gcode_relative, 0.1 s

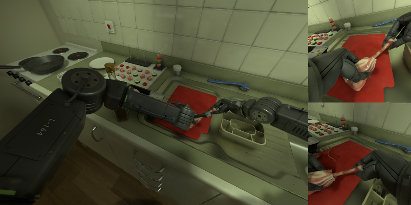R 528 -271 54, 10 55 -83, 99 -17 0, 0, tips 10 35 103, 24 44 106, 3 39 102, -8 36 47, -18 35 43. L 499 -171 28, 5 -47 -88, -99 -11 0, 18, tips 22 -17 104, 19 -50 107, 3 -45 106, -10 -39 102, -23 -39 92. Base. Head 1 44. Camera 136 -1 491, 72 1 -70, 2 -100 0

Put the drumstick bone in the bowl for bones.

T1 G91 G1 X0.8 Y-3.7 Z2.7
T1 M100 (thumb) -0.3 -1.0 0.9
T2 G91 G1 X-0.3 Y2.1 Z1.6 A0.0 B0.0 C0.0 S0.0
